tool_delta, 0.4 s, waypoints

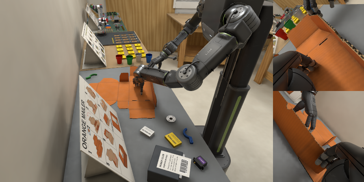R 126 616 1142, -19 98 -9, -89 -21 -40, 43, tips 13 16 105, 18 69 106, 4 73 105, -10 75 102, -23 76 91. L 21 649 964, -2 100 0, 13 0 -99, 81, tips 13 10 103, 18 -89 104, 3 -90 105, -11 -90 102, -24 -88 86. Base. Camera 1463, 0 57 82, 100 1 0

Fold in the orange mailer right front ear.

R527552503500497515509t500494499i500500500m500496499r500495500l500496501 L501500512495501500500t501500500i500500500m499492501r500500500 B499500500
